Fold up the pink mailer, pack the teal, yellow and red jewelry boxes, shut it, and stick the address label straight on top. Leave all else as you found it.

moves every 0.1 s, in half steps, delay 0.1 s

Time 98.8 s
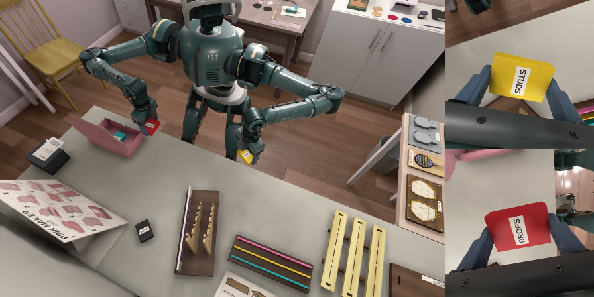C556 R419699413500600500537500593073e363652462 L520700377500600500557500418073e589649405

B496463498
B496464498
B496465499
B496466499
B496466499
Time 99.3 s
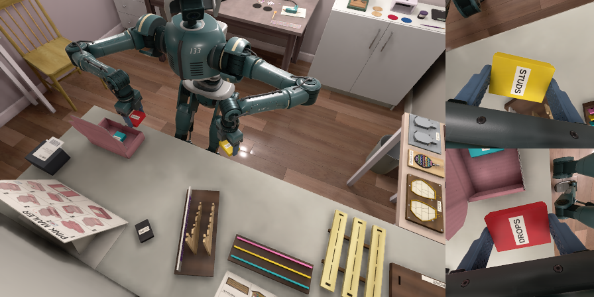C556 R402699424500600500537500593073e346652473 L502700388500600500556500417073e572649415

B497467498
B497468498
R500500500 B497470499
B497471499
B497472499
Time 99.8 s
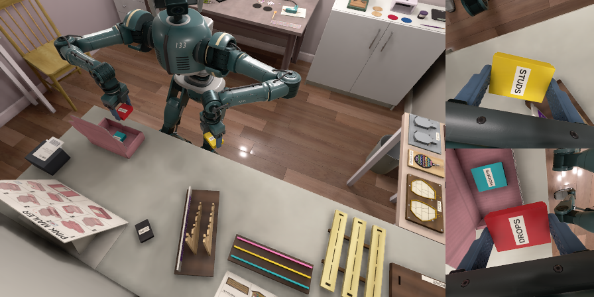C556 R387699433500600500538500593073e331652483 L486700397500600500556500417073e557649423

B497473499
B497474499
B497475499
B497477499
B498479499
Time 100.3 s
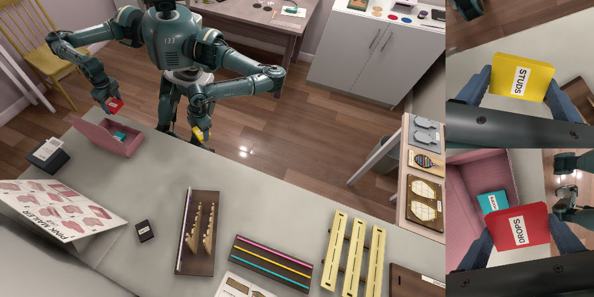C556 R374700441500600500538500592073e318652491 L474700404500600500556500417073e544649431

B498480499
B498481499
B498482499
B499484499
B499486500
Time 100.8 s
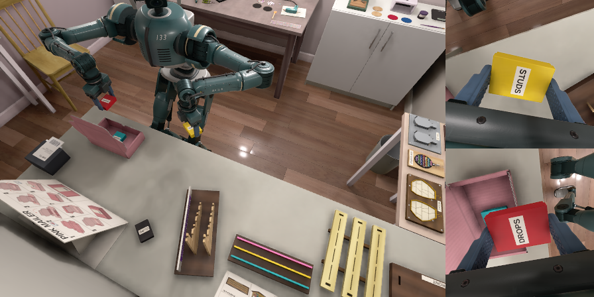C556 R366699446500600500538500592073e311652496 L465700409500600500555500417073e537649435

B499488500
B498489499
B499491499
B499492500
B499494500
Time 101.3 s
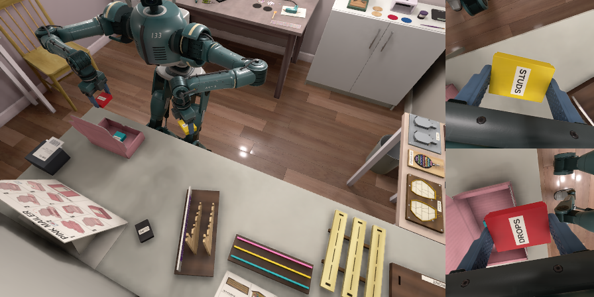C556 R360699450500600500539500592073e305652500 L460700413500600500555500417073e530649439

B500496500
B500498500
hold
hold
hold
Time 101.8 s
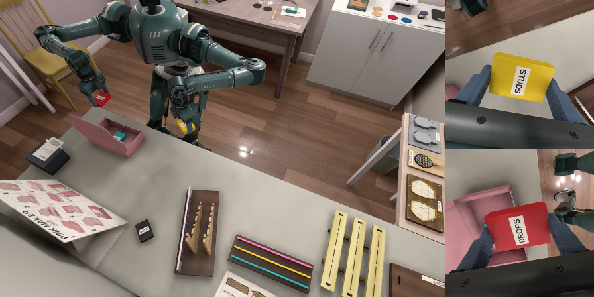C556 R359699451500600500539500592073e304652501 L459700413500600500555500417073e529649439

hold
R496528479 L475502505500516500500
R490558455 L449504513500532500500
R486578443 L439504513500536500500
R485584438 L439504513500536500500
R486588444 L441504513500536500500
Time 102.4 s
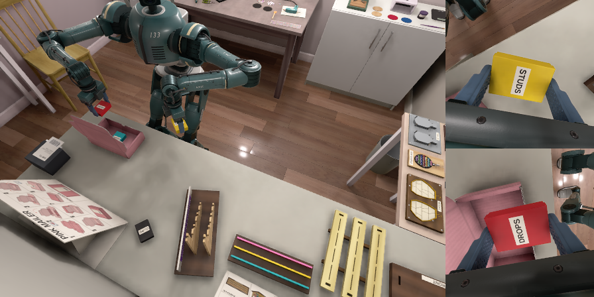C556 R358710442500600501539499592073e306658497 L450701415500600500538500408073e523647434

R486592453 L439504513500536500500
R489592470e517538487 L439504513500536500500e445484467
R494586487e511534494 L441506513500536500500e442482471
R499568496e509530498 L440504515500536500500
R500550498 L438504515500536500500
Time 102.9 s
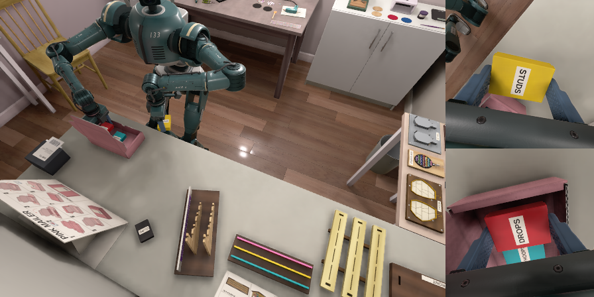C556 R355735432500600501538499592073e311669492 L433702419500600500504500400073e508642424

R500526500 L439504513500538500500
L441504511500536500500
L443504514500534500500
L449504513500530502500
L470502507500518502500
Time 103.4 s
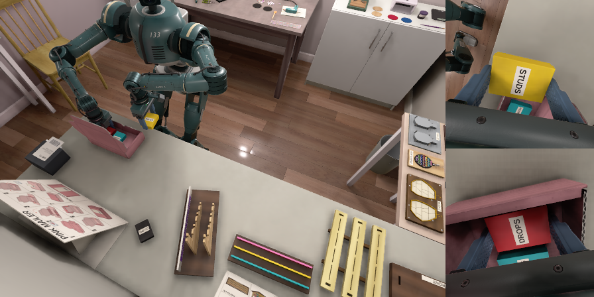C556 R355741432500600500538500592073e312672492 L416703423501600500470500405073e491641417

hold
hold
L500500500
hold
R500502500500498500510
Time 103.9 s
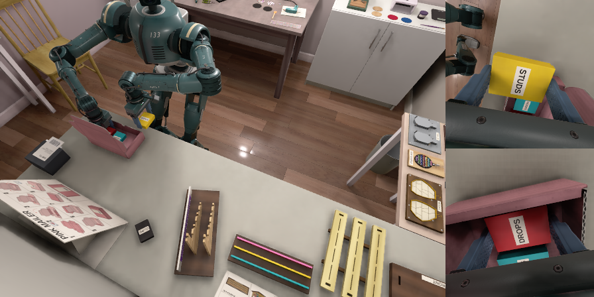C556 R355741432500600500538500592073e312672492 L412704424500600500462500407073e487641416

hold
hold
hold
R500484500
R500454500
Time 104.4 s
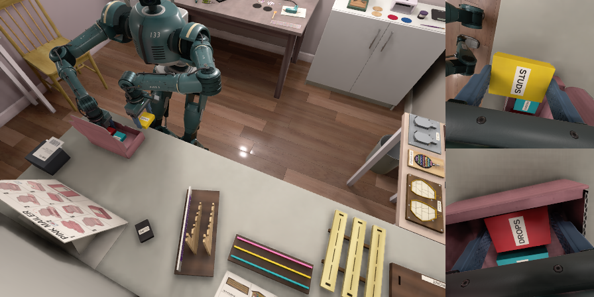C556 R355740432500600500537500593083e312672492 L412704424500600500462500407073e487641417

R501430504 L486508499
R504416509 L460524499
R501412514 L435538498e428510491
R498410522e483452513 L423546498e416514492
R491412525e483450517 L419550497
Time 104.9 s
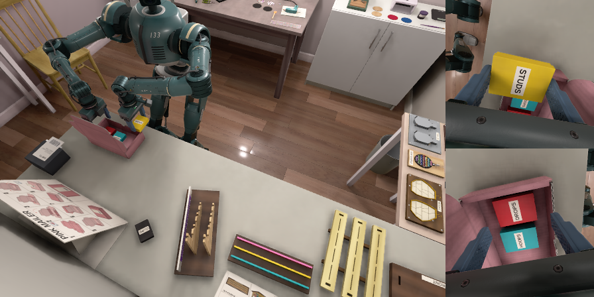C556 R355718435500600500538500593083e308661495 L400711423500600500462500407073e474644415

R484412521 L421554497
R478412518 L432562491
R477412516 L452574485
R479416516 L473580483e465542504
R479422514 L488578488e479534502
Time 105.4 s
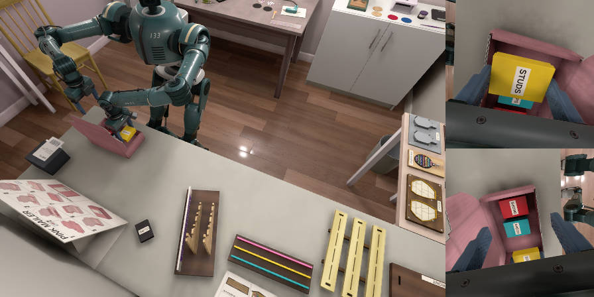C556 R350693440500600500538500593083e305650500 L384730421500600500462500407073e457655415

R481432513 L497566495
R484444511e495470515 L500552498
R488462508e498468512 L500532498
R495484503
hold
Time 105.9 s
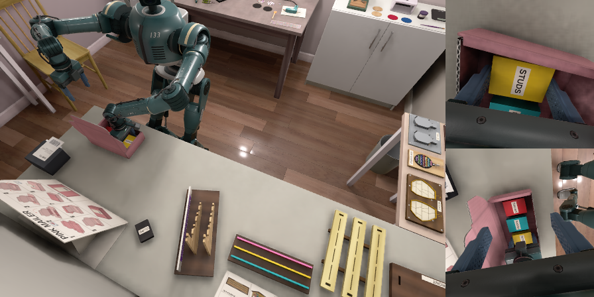C556 R346681443500600500538500593083e304643503 L384741420500600500462500407073e454660416

hold
hold
L500504500500500500510
hold
hold
hold
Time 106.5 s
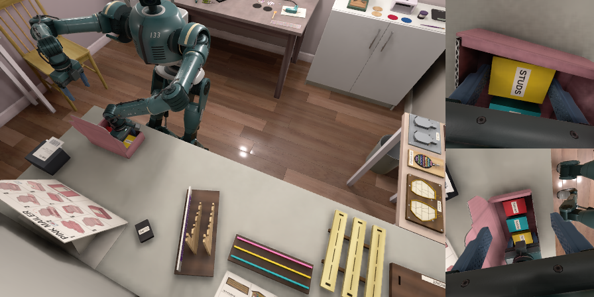C556 R346681443500600500538500593083e304643503 L384742420500600500462500407083e454661416

L500482502
L500452500501500504500
R514496490498500500463 L505432505504500513500
R542488473494500501500 L513428517510500522500
R554486449491500504500 L527442531513500529460
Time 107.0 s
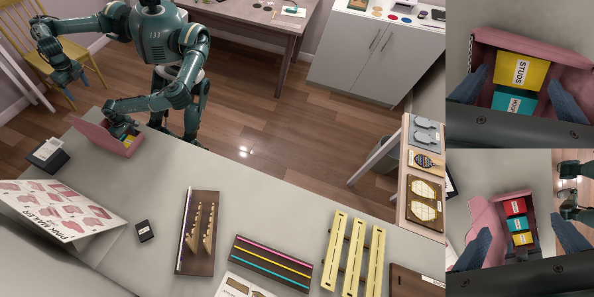C556 R347680442500600500538500593081e304643502 L384733420495600501462499407083e459657415

R548490426491500506500 L540462546513500531460
R531498412489500504500 L538494550511500527460
R508508404487500504500e545494454 L523532541510500520460e554526504
R492526411489500504500 L507552528508500514467e522532504
R491546429489500504500 L495554515e496528501
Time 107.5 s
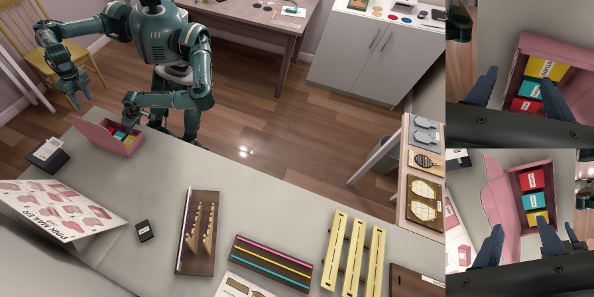C556 R357680419496599489538512592046e319640485 L392729432469594512463500407051e482660414

R494558456489500504500 L490538508500502500460e486520499
R497558483491500502500 L493518503500502500462e488508500
R498542498493500503460 L496504499500500500500e498502500
R498522502498500502460
R500508500500500500460 L500500500
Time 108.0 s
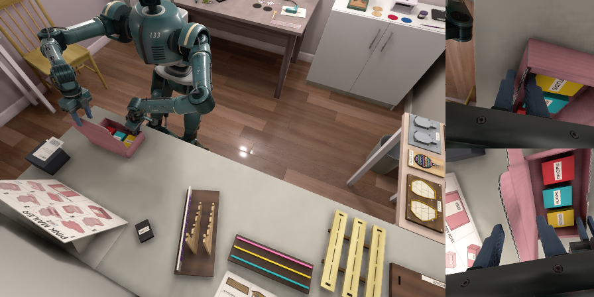C556 R356692411493598482537519591036e319646484 L391735434468594513462500407006e480663414

R500502500
hold
hold
R498502498491500502500
R497502495478500510500
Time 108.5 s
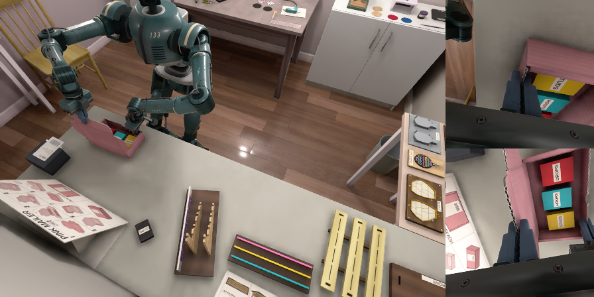C556 R356693411493598482537519591002e319646484 L391735434468594513462500407002e480663414

R495504493469500513500
R492506488465502514500
R492506486465502516500
R492508486465502514500
R491510484467502514500
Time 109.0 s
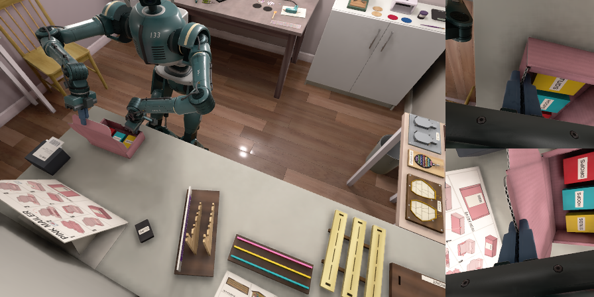C556 R355694409482587455532549581002e313647489 L391735433468594513462500407002e480663414

R491512484467502514500
R490512486467502514500
R490514486467502514500
R489516484467502514500
R489518484469502515500e500520498
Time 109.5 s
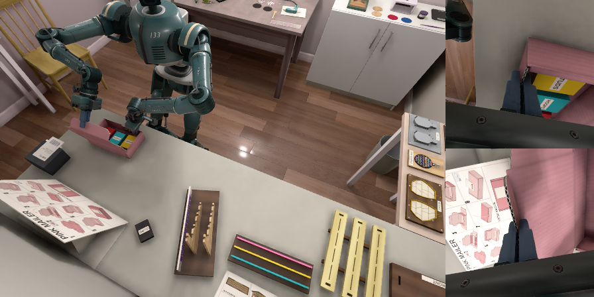C556 R354695405472565429524576560002e311652491 L391735433468594513462500407002e480663414

R490518486469502515500
R490520486469502515500
R488522486469502515500
R488522486471502513500
R488522486471504513500
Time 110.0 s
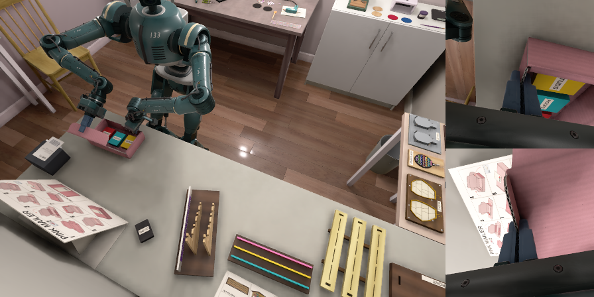C556 R353698402466538414514593535002e311658491 L391735433468594513462500407002e480663414

R488524488469504513500
R492520490478504510500
R493516497
R497506507507504497500
R504494521520504492500e493474503
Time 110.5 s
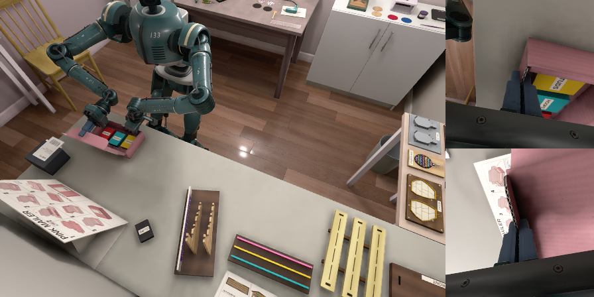C556 R352701399464514408505599513002e313666490 L391735433468594513462500407002e480663414

R508488532528504489500e489460506
R510486534531504487500
R510488534531502487500
R509490536529502487500
R511492537528502489500
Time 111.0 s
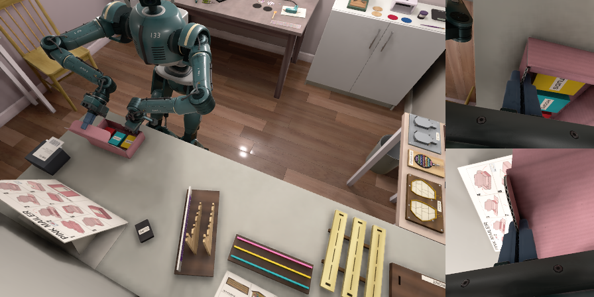C556 R355697406466537414514593535002e310658492 L391735434468594513462500408002e480663414

R511494537529502487500
R509496528524502490500
R503500515
hold
hold
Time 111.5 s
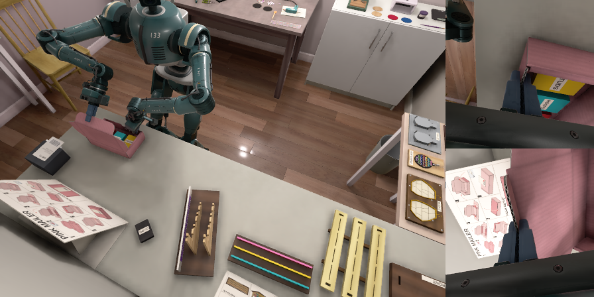C556 R358694414470557424521582553002e309653493 L391735434468594513462500408002e480663414

hold
R498502500500502500524
hold
hold
hold
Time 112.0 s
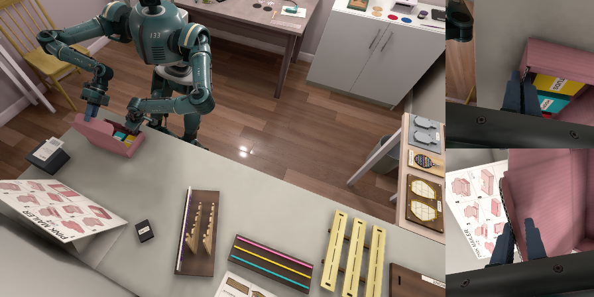C556 R357695414469557424522582553025e309653493 L391735434468594513462500407002e480663414

hold
hold
R502492509
R510482524
R514474535 L500500500500500500524
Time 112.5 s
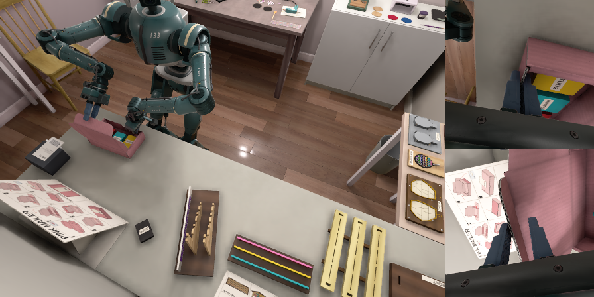C556 R358693417469557424522582553026e309652494 L391735434468594513462500407002e480663414

R515472537
R504478531507500495530e489480514 L504484499
R483490525519498487500e477478534 L515456495500500498500
R466500520526496480500 L523432484501500496500
R462500519529496477500 L525422474503500496500
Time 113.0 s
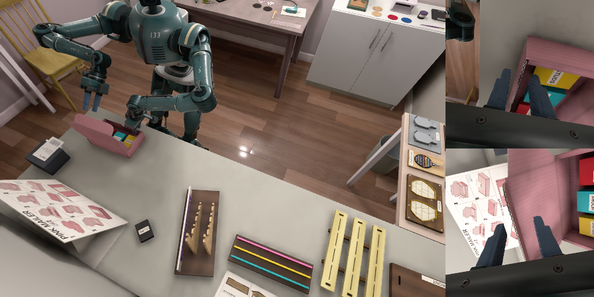C556 R356689425476568431527573562048e304648501 L394727432470594513462501407026e483659414

R462500517529496477500 L525420462505500497500
R463502515526496478500 L526424450e527462507
R461504511526496478500 L523428441503502496530
R460504507529496477500 L522430439503502496500
R460506499529496477500 L512436435503500496500
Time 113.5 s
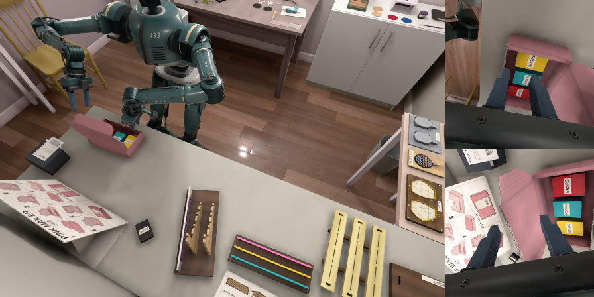C556 R345689428494587452538547580056e299648511 L401706418472595516462504408037e491650416

R461508493526496478500 L497448426503500496500
R461510489526496478500 L484460424503500496500
R462512485528496479500 L473470426503500496500e447486492
R465512481528496479500 L472480434503500496500e444488494
R465512481526496478500 L476486445e448492494
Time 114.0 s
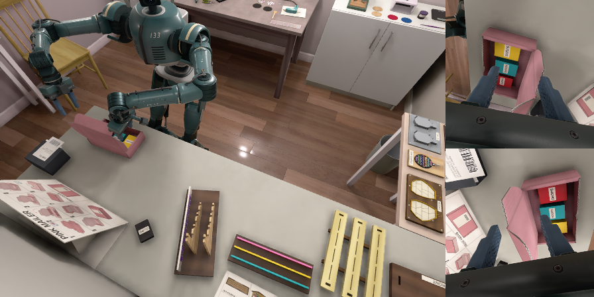C556 R335692425515596477541515590056e300650507 L397695398476595519462509408056e480646415

R465510481526496478500 L485492463
R465508481526496480500 L493496482
R474508487519496485500 L499500496
R489504494
hold
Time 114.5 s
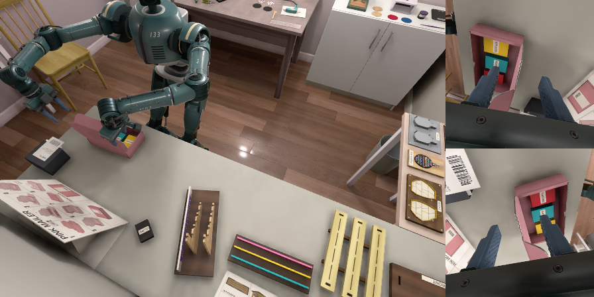C556 R327694421530595497538491592056e306652497 L394694393476595519462509408056e476646414

R500500500500502500500
hold
hold
R507524497496494501494 L497524506498498500494
R515546495493490503480 L494546509494496501480
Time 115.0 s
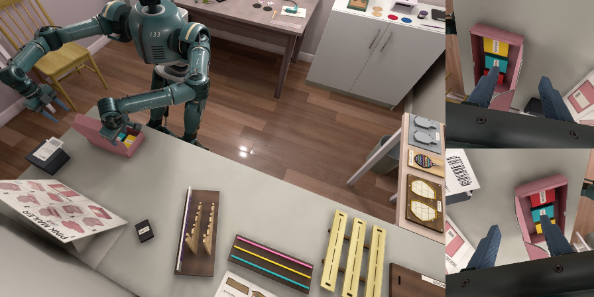C556 R328696420530595496537493593052e306653497 L394696393476595518462508408051e476646414

R515552495 L492552509
R513542496498498500460 L491544506500500502460
R508528500500498500464 L493528505500500500464
hold
R502502500
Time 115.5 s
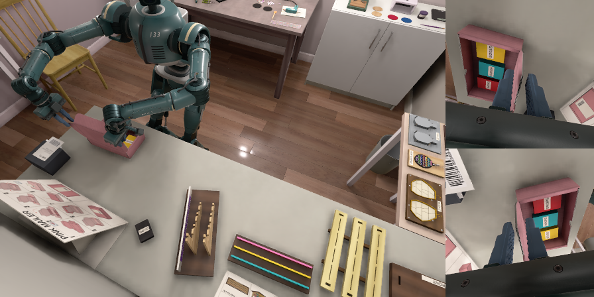C556 R331705420530595495533494594009e306658497 L392706395475596516463506407009e476651414

L500500500
hold
R500500500500504500500e497492504 L500500500500498500500
R503500505498516502500 L501500504498486502500
R504500509498528502500 L502500509496472501500e520490502
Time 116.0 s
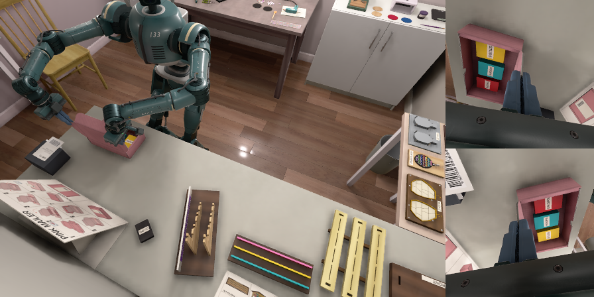C556 R331705420529596494536494593001e306657498 L392706395475596515465506406001e476651414

R506500511498534502500 L502500511496466501500e522482504
R506500511498534502500 L502502511496466501500
R508500512498534502500 L502502513496466501500
R508500510498536502500 L502502513496466501500
R508500510498536502500e488492522 L502502513496466501500
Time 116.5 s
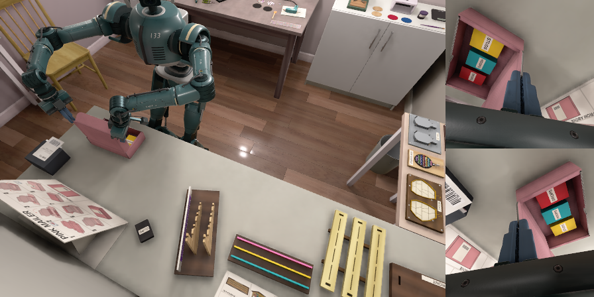C556 R333705423522596481567499575001e301657506 L393705399471596501499501400001e482647415

R508500510498536502500e490490521 L500502512498464502500
R509502508498536500500e493490515 L500502512498464502500
R509502508498534500500 L500502512496466501500
R509502508498534502500 L498504510495466503500
R509502508498536502500 L498504510495466503500
